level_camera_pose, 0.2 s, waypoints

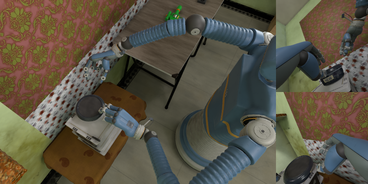R -276 1112 719, -28 70 -65, -95 -14 27, 56, tips 27 34 198, 42 116 200, 11 116 199, -18 65 107. L -189 1143 490, -83 39 39, 37 92 -15, 36, tips 26 -43 198, 42 -105 200, 12 -105 200, -18 -64 106. Camera 1587, 1 87 49, 100 -1 0
R431778430472570435405486527056t500500500i500500500m500500500r500500500 L453786373417539539537592485036t500500500i500500500m500500500r500500500

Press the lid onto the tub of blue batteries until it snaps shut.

R431778430471570435405486527057t500499500m499500500 L457784371417540540537592485034t500498500
